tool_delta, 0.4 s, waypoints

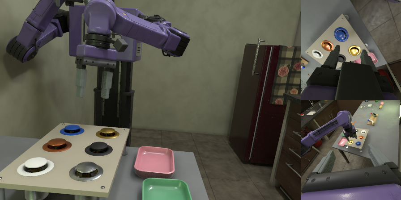R -279 -118 873, 40 50 -77, -89 0 -46, 94. L -144 141 615, -5 99 -12, 76 11 64, 62. Camera 316, 2 23 97, 100 -8 0

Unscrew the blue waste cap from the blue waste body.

R500500500500500500500 L511453553491511589497
